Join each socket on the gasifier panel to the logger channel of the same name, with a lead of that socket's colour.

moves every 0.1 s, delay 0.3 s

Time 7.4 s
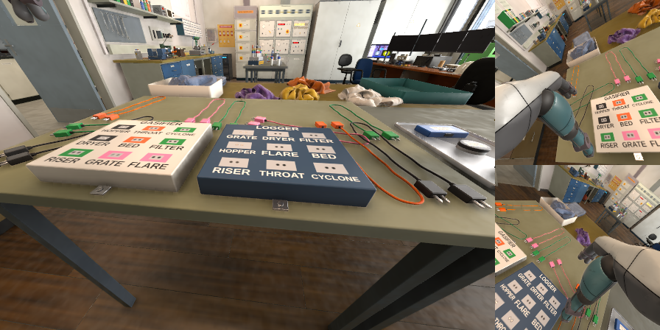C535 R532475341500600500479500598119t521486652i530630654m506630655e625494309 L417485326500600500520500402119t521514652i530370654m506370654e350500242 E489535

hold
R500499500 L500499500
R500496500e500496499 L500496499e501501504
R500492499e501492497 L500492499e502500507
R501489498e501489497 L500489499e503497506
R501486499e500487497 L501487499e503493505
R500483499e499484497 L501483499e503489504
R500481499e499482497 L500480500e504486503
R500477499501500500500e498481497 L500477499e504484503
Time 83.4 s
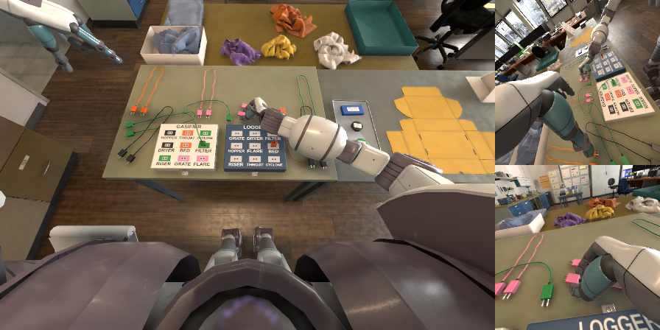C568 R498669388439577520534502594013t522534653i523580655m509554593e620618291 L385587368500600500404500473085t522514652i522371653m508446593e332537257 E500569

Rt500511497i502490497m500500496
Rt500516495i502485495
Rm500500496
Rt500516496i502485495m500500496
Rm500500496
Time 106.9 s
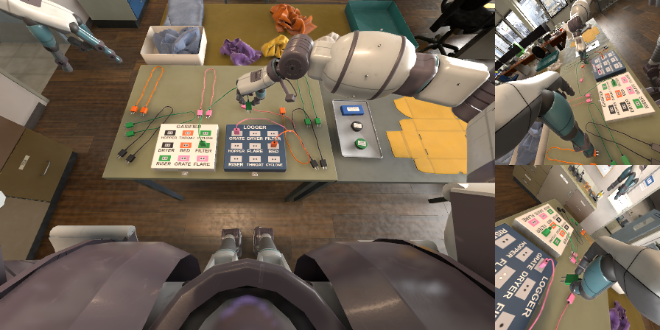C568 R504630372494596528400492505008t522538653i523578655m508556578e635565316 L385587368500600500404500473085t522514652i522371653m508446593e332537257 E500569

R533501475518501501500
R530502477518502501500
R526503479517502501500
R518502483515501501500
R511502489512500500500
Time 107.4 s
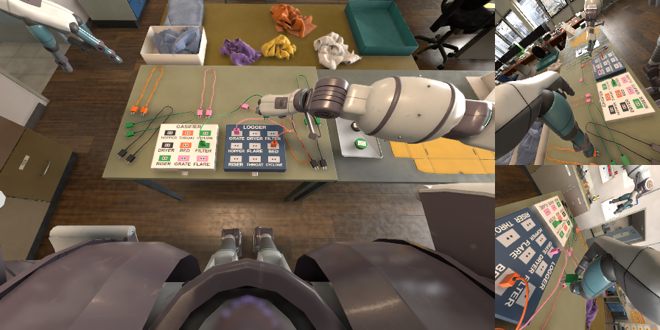C568 R521630360492583556401488504008t522538653i523578655m508556578e655568290 L385587368500600500404500473085t522514652i522371653m508446593e332537257 E500569

R505502495508500500500t502514496i502487496
R502501499t501509498i501492498
R500501500501501500500t501507499i501494499
hold
Rt501507498
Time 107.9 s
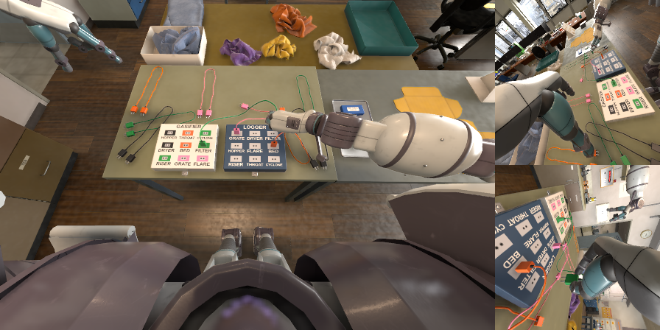C568 R530630353492566575401486502008t522538653i523578655m508556578e662572271 L385587368500600500404500473085t522514652i522371653m508446593e332537257 E500569

hold
hold
hold
hold
hold
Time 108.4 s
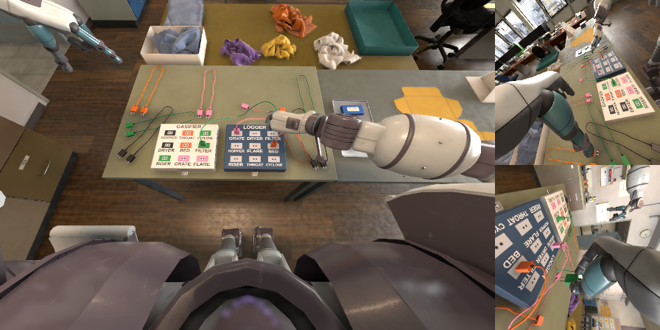C568 R530630353493566575401486503009t523538653i523579655m508556578e662573270 L385587368500600500404500473085t522514652i522371653m508446593e332537257 E500569

hold
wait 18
R502504497501500500500
R504509494502499500500
R504518494502499500500
R502525496502499501500
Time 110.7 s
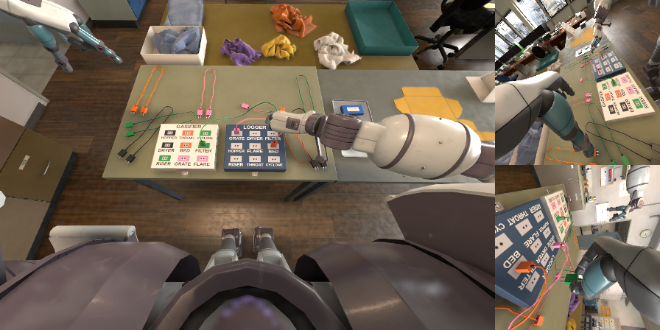C568 R530630353493566575401486503009t523538653i523579655m508556578e662573270 L385587368500600500404500473085t522514652i522371653m508446593e332537257 E500569

R501530498502500501500
R500530499503500500500
R500527501503500500500
R500521502502499500500t499507498
R501512505502499500500
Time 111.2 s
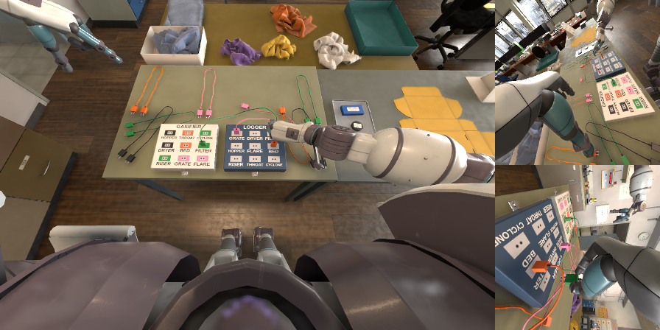C568 R531641351492563577401485501009t523538653i523579655m508556578e662579265 L385587368500600500404500473085t522514652i522371653m508446593e332537257 E500569

R500505506
R500501504
hold
hold
R500500500
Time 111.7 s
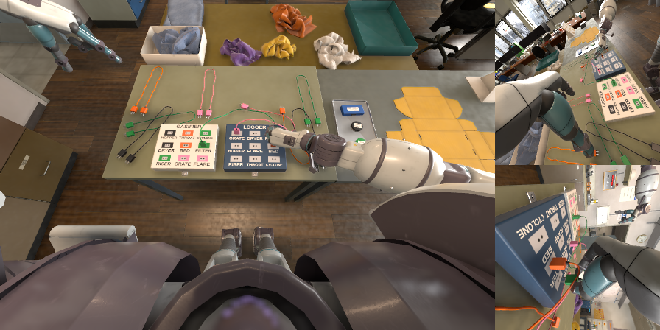C568 R532650353491560579401485500009t522538653i523579655m508556578e660586262 L385587368500600500404500473085t522514652i522371653m508446593e332537257 E500569

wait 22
R500500500500500501500
R499501500500501503500t501508498i501492498
R499503500500502504500
R500505500
R500504501
